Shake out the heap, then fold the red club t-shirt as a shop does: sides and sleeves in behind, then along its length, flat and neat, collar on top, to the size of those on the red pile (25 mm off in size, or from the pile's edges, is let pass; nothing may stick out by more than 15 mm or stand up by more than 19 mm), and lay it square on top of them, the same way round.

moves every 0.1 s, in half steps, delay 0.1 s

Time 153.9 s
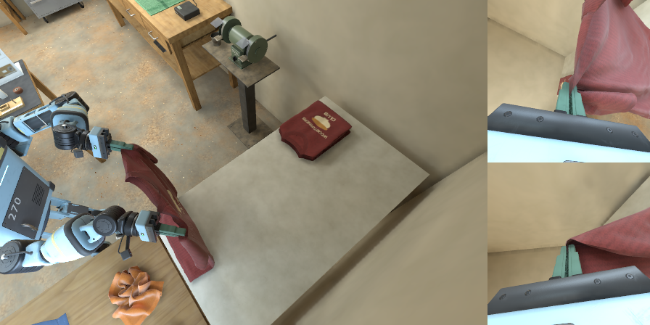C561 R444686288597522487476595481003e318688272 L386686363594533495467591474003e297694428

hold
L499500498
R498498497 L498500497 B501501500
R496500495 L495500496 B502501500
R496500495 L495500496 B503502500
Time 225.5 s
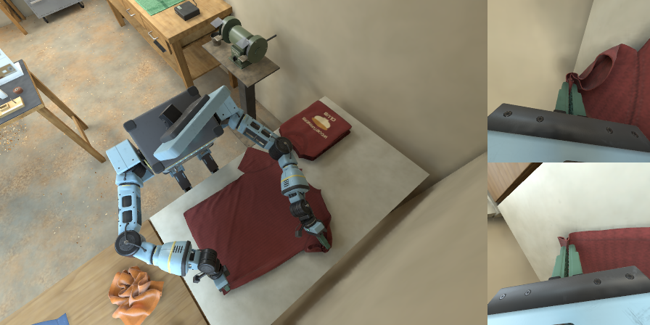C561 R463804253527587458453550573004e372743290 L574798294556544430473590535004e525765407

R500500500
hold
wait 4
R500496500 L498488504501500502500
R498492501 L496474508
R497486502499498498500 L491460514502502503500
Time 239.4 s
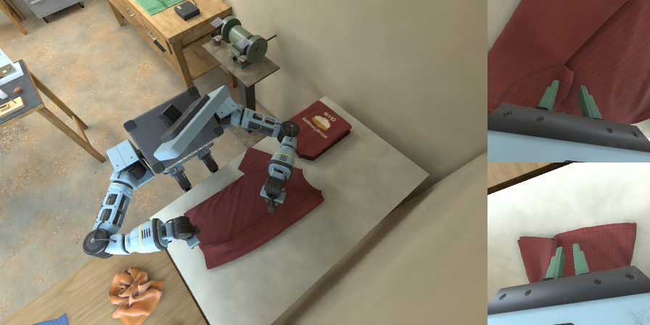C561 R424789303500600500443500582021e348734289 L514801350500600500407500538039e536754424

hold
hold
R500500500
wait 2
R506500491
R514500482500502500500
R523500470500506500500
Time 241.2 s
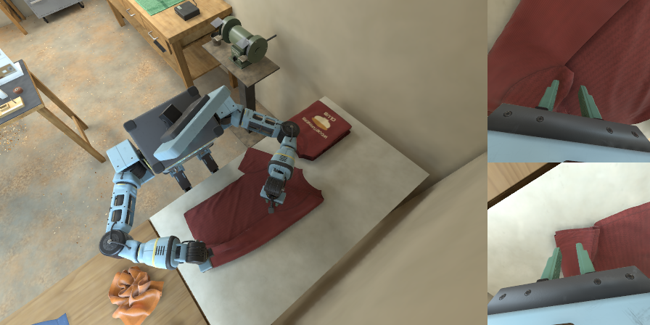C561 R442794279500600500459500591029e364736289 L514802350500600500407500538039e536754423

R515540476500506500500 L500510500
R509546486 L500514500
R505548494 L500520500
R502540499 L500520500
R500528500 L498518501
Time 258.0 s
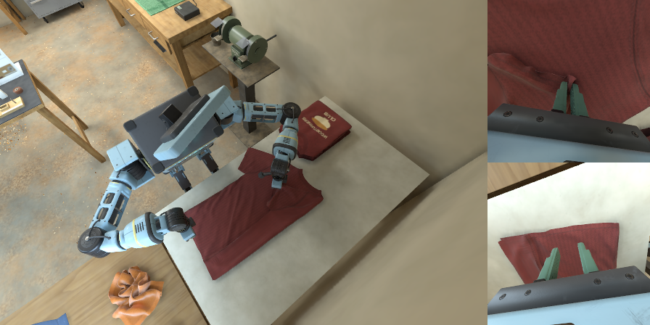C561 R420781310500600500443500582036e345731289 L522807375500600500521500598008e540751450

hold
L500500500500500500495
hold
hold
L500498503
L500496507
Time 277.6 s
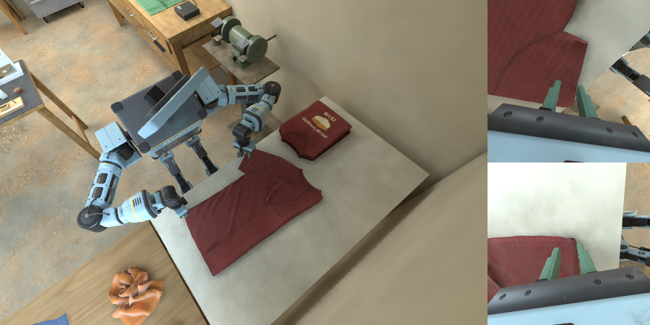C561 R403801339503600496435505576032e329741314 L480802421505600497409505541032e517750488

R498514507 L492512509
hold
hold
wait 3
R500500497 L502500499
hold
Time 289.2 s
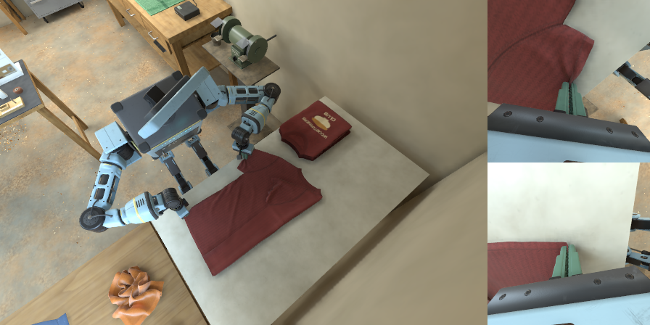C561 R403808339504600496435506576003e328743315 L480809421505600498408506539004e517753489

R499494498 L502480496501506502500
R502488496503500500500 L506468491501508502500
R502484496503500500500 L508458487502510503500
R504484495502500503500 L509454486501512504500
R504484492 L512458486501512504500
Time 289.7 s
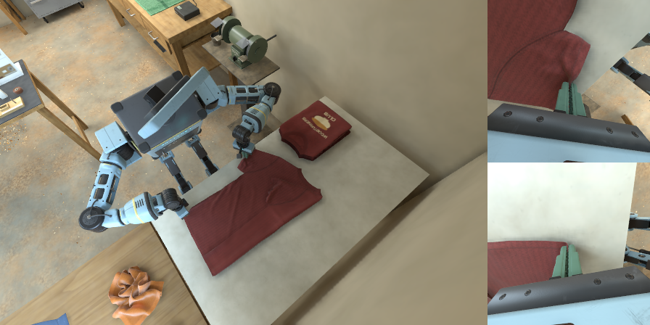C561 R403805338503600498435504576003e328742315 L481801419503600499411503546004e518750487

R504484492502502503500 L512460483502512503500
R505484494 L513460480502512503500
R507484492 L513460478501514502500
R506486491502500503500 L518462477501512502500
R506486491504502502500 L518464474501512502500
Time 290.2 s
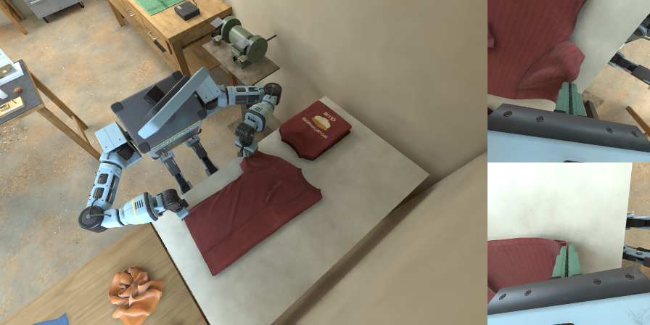C561 R405801336501600499435501576003e330740314 L485790414501600500417501556004e519747481

R507486490503502500500 L518466474501512502500
R507488490501502502500 L518466474502512503500
R507488490502500503500 L520468473502512503500e504484475
R507488490502500503500 L520468473501512502500
R507488490 L518468471501512502500e502478473
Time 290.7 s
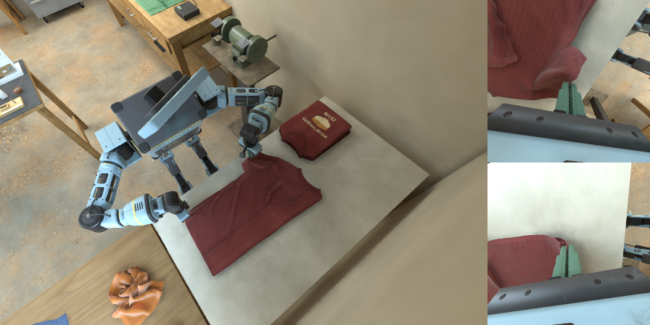C561 R406797333499600502436498577003e331738314 L490780407498600502424497565004e520744474

R507488490501502502500 L518468471501514502500e501470472
R507488490504502502500 L520468470501514502500e502470476
R509488488 L521470469501512502500e502470479
R509490488501502502500 L521474469501512502500e499466476
R509490488501502502500 L523476468501512502500e498470474
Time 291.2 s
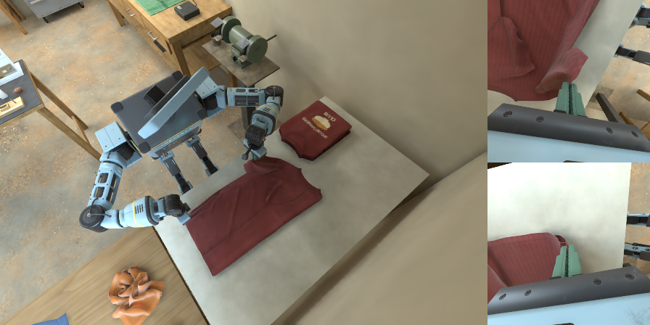C561 R409794330497600504437495578003e333737314 L495772398497600504432495573004e520735467

R508492487502500503500 L523478468501512502500e497474472
R509492486 L523480465501512502500e497478472
R510494487503502500500 L525484464501510502500e495478471
R509494486503502500500 L525488464501512502500e493478465
R509496486502502503500 L525492461501512502500e493476465
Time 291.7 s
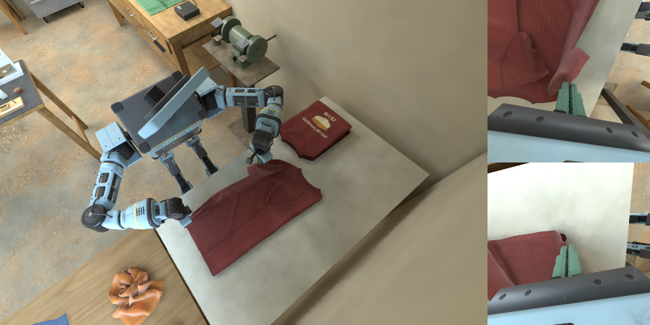C561 R411792327496600506438493578003e336736314 L502767389495600506441492580004e519729458

R509502486 L525498461501512502500e492480463
R511502484501500502500 L527504462501512502500e492490463
R511502484503500500500 L527508462500512500500e492498463
R510506487 L527512462502512499500e491500462
R509506486501502502500 L527512462503512500500e488500461
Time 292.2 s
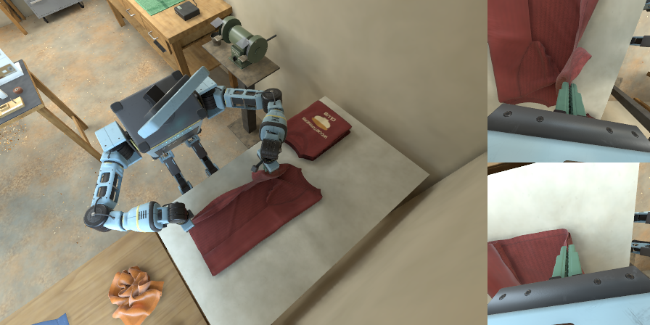C561 R414792322494599508439490578003e339737314 L509768378495599509450490586003e516726448

R509504486502502503500 L525514464501512502500
R509506488 L523518465501512502500
R509508488501502502500 L523520465503512500500
R508508487501502502500 L523524465503512500500
R508510487504500502500 L522528466500512500500
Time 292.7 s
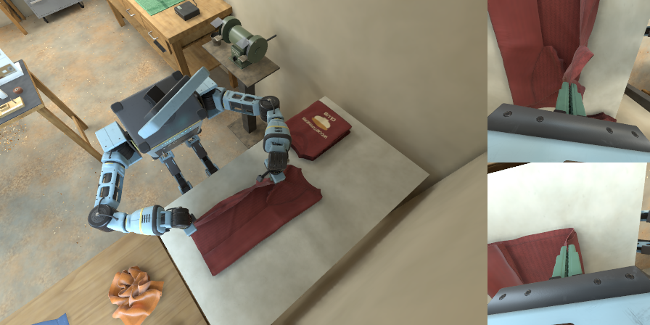C561 R416794319492599510440488579003e342738314 L515772368495599512461486591003e512728437

R509510488 L521530469500512500500
R508510491501502502500 L520528473503512500500
R507508492501502502500 L516524478503508500500
R502508493 L511518484500506500500
R502504496 L505510494
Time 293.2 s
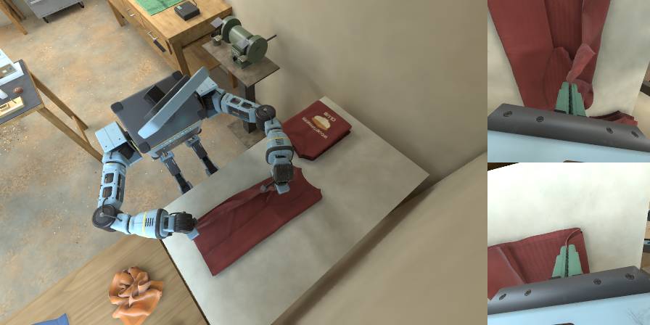C561 R418797316491599512441485579003e345739315 L521780360495599515470485594003e507731428

L502504499
hold
hold
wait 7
R502502499 L504506495500504500500
R504506495501500502500 L509512488500506500500
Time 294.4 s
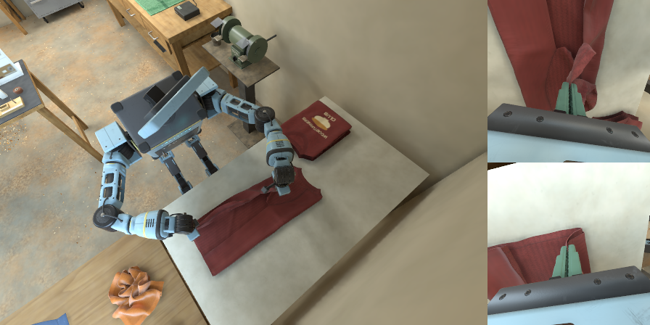C561 R418797316491599512441485579003e345739315 L521780360495599514471485594003e507732427

R504508492 L512522483500510500500
R506510491501502502500 L516528481499512498500
R507512490501502502500 L514532479499512498500
R507512490502502503500 L514532479499512498500
R506512491 L514534482499514498500
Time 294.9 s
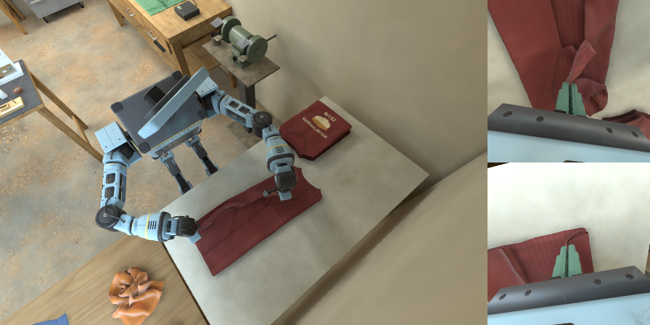C561 R420800313490599514442483580003e348741315 L524787355497599515480485597003e502735420

R504514492503502500500 L512534483499512498500
R504514492504502502500 L511536484499512498500
R504514492 L508536487500512500500
R502512496501502502500 L507530490500510500500
R502508499501502502500 L504522492500506500500
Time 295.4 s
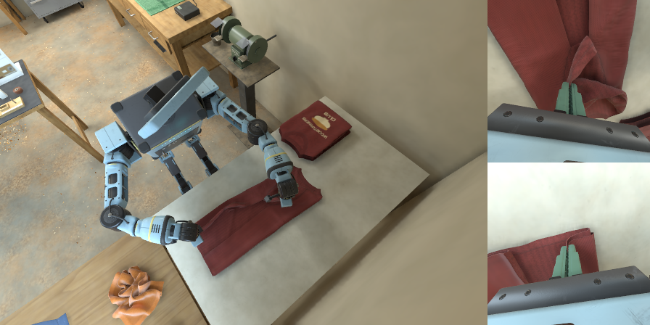C561 R421803311488598516444480580003e351743316 L527797351499599514491485599003e496740414

R502504499
L500502500
hold
L500500500
hold
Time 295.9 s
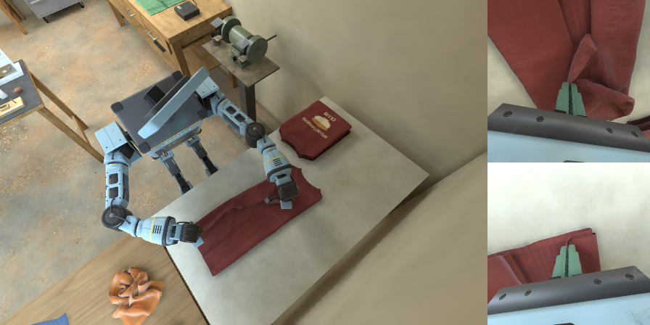C561 R421804311488598517444479580003e351743316 L527799351499599515493485599003e495740413

hold
hold
R500500500505500504500 L503502500
R500500497510498507500
R499500496516498511500 L504504502
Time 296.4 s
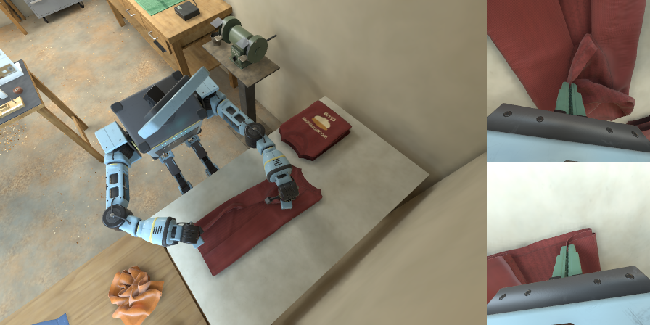C561 R421804311485597520444475579003e353743316 L528799351499599515493485599003e495741412

R500500493518498514500 L505504504502502499500
R500502493519498516500 L505504504503502500500
R500502493519498516500 L507504502
R500500493519498516500 L507506502
R500498493519498516500 L505506504502500499500
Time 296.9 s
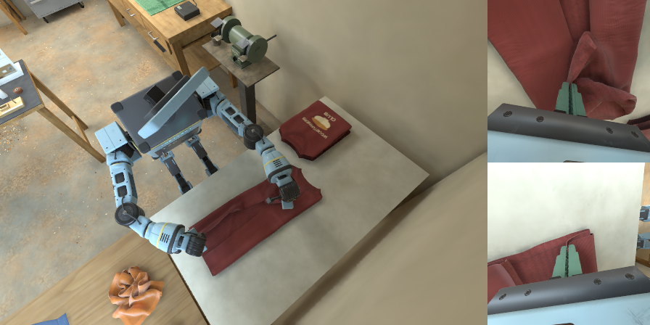C561 R421804309473589537448454572003e366746321 L529801352499599516494484599003e493741411

R501500494517498512500 L504504502
R501500494512498509500 L503502500
hold
hold
L501500502501500502500
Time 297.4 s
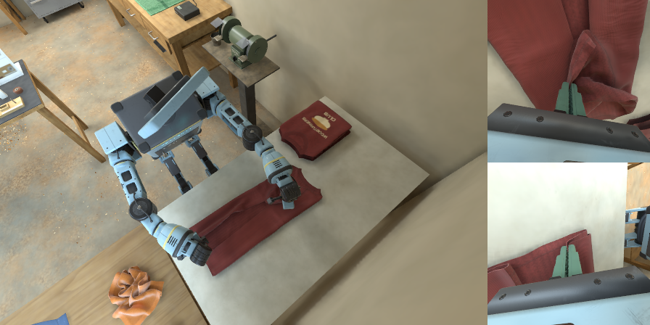C561 R421804308466583545450444566003e375747325 L530801352499599516493484598003e492741410

hold
R500500500
hold
hold
hold
R498506501509500506500e538500521 L499510498496500498500
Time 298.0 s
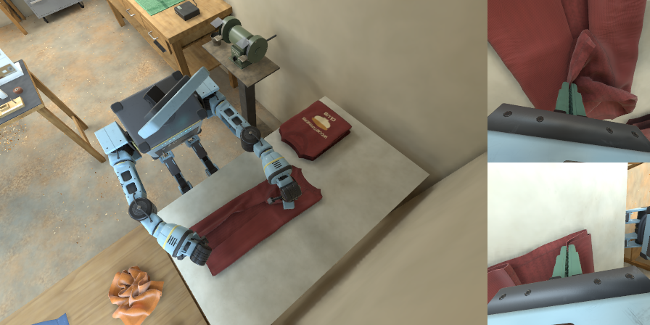C561 R421804308466583545450444566003e375747325 L530801352499599517493483598003e490741408

R500504500514500509500 L499516498493500498500
R504498499 L501514502
hold
hold
R499500498
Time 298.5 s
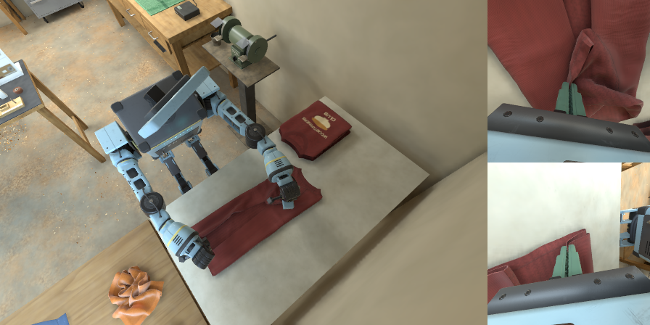C561 R421805308463579550453438563003e384748331 L530803352500599514493486599003e495743413

hold
hold
hold
hold
R500500500500500500512 L500500500500500500517
hold
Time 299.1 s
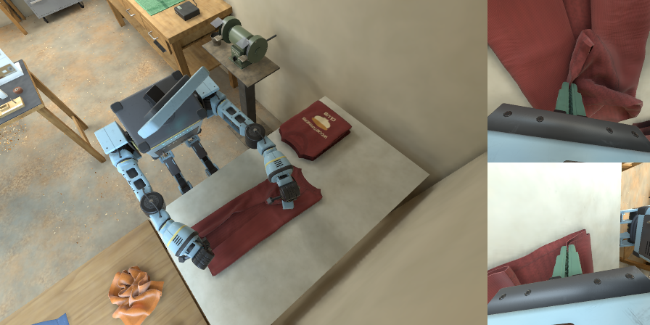C561 R421805308463579550452438563003e384748331 L530804352500599514493486599007e495743413

hold
hold
hold
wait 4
R503496498499500498500 L501500492496500501500
R507490492496500498500 L501500482493500500500
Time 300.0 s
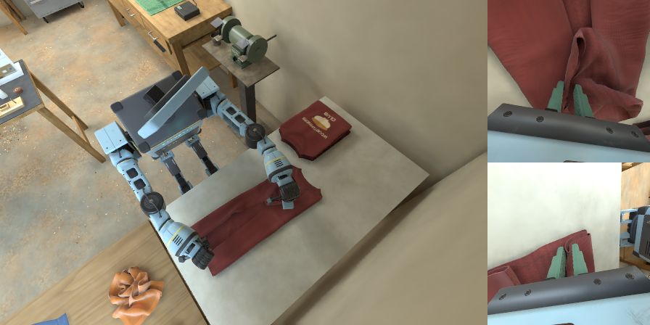C561 R421805308463579550452438563015e384748331 L530804352500599514493486599020e495743413

R512482486491500494500 L501498472487500500500
R514476482486500491503e472464476 L502496466484500499500
R512472483482500486500 L504492472486500498500
R509472488480500483500 L502486479489500498503
R507470492478500481500 L505478494
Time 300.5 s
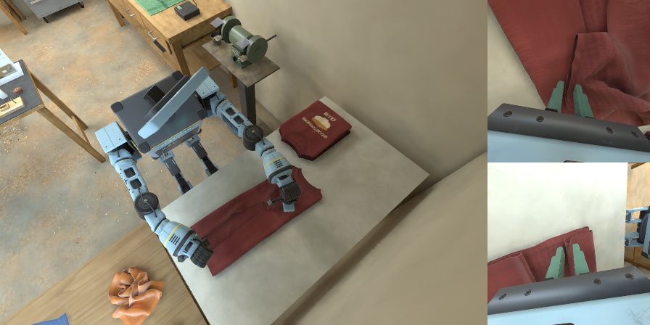C561 R424799304470587539448451570018e375739324 L530802345500600502493498600020e493742411

R504470499480500483505 L508472507497500500500
R504474505481500484500 L509470516
R502478506482500486500 L510470517500500500503e524478525
R501482504483500488500 L512470519
R501484504485500486504 L511470522
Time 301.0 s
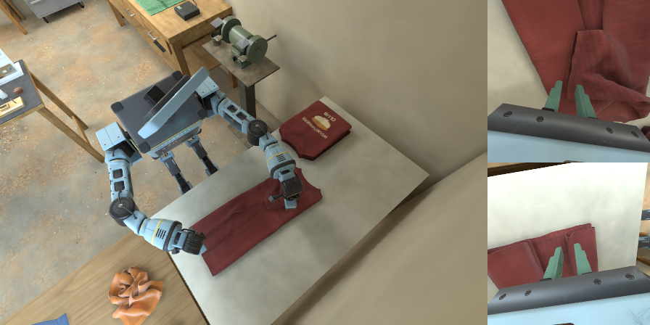C561 R425792304484596521442473577023e360730318 L533795347500600500493500600026e499737417

R500484507486498488500 L511472524
R499486508488498491500 L510476527500500500503
R497488510491498492500 L507480530
R497488510492498493503 L506480531
R496490511492498493500 L504482532
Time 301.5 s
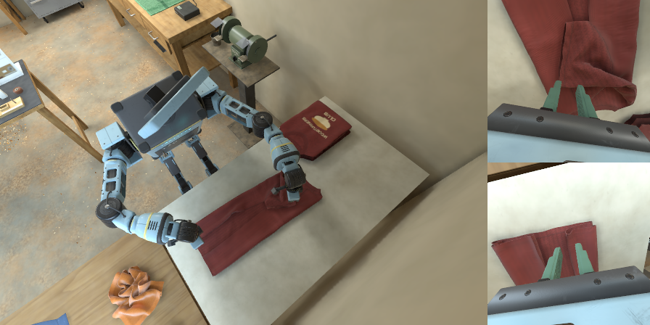C561 R425788306493599509439489578030e352726317 L536787355501600500493500600029e507734427

R496494511492498493500 L503484533
R496494511492498493500 L501488534
R498496511492498493500 L501490534501500502503
R496498508494498495500 L502492529
R496500505495500496503 L500494520
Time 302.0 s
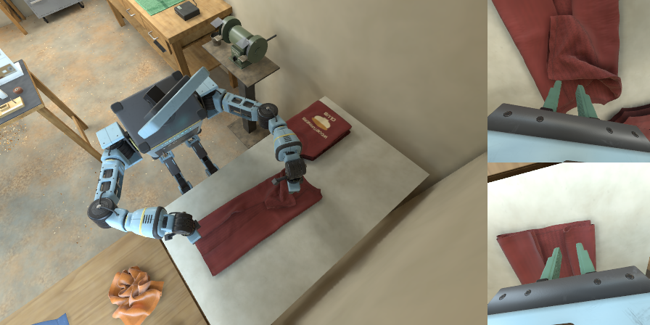C561 R424786309499600502437498578030e347725316 L536784363500600500493500600032e512733437

L500498510
hold
R500500500
hold
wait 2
L497500510497492500500
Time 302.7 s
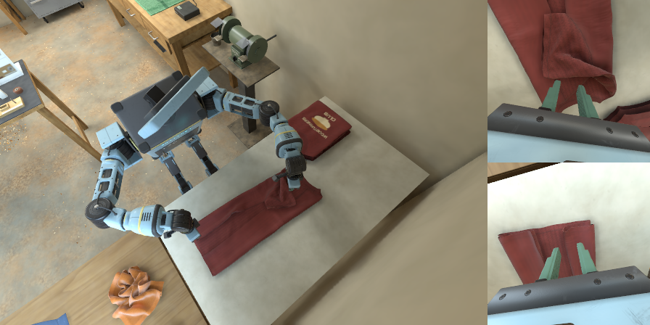C561 R424786309500600500437500578033e346724316 L536784365500600500493500600032e513733438

L493500520496484498500
L491502534496476498500
L487502542494468499503e520500563
Re501492502 L484504545493464500500e518498564
L484504545493464498500e514500562
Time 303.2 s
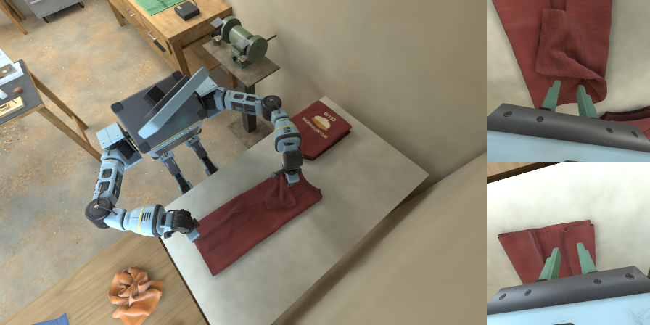C561 R424786309500600500437500578033e346724316 L534784374502600495469505595035e518733453

L487504545493466498500e511502562
L485506546494466499500
L485506546493464498500
L485504544492464496503
L487508545492466493500
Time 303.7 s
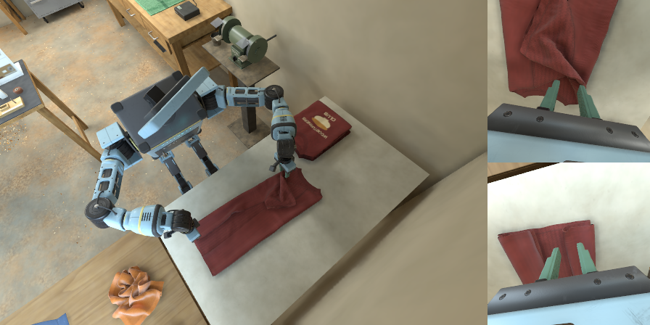C561 R424786309500600500437500578033e346724316 L530785385507599490443512581037e520735469

L487510545494466492500
L487514545492466493500
L487514545492468493500
L488512537495474494500
L491508524496480495500
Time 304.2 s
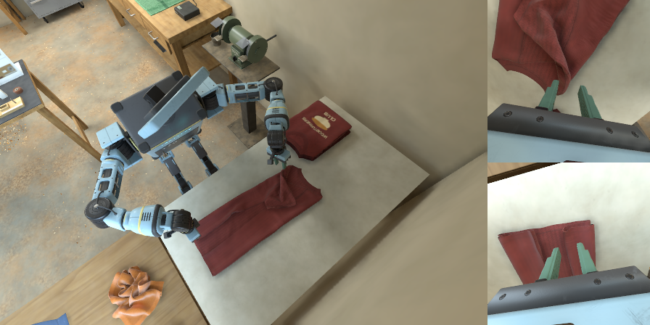C561 R424786309500600500437500578033e346724316 L527788398518597486422523558038e519736483

L497504512
R500500500
hold
L500500500
L498502501500500500496
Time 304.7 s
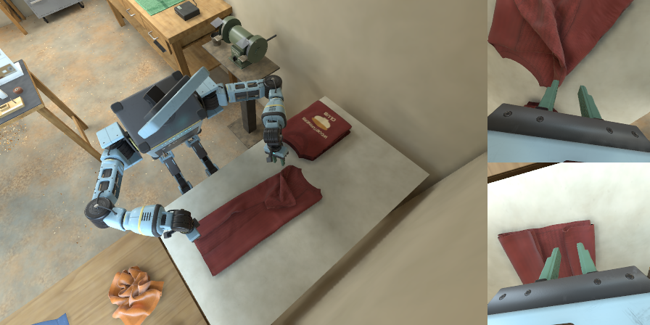C561 R424786309500600500437500578033e346724316 L526789400520597486419524553038e519737485

L494506499501496504500
L490512497504492509484
L485520494507488512500
L480528493509486516489
L482532493510484517500e503502468
